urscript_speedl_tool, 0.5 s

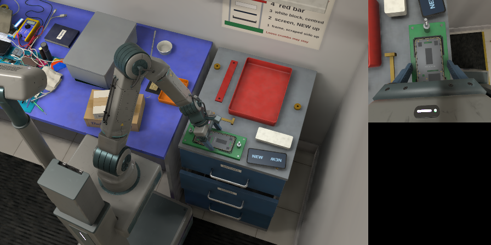R 60 1657 903, 43 89 -16, -34 0 -94, 90. Base. Camera 1689, -3 86 51, 100 4 0

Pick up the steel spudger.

speedl(in_tool([0.009, -0.007, -0.037, -0.01, 0.00, 0.03]), a=5)
rq_move(47)
set_base([0.000, 0.000, 0.000])
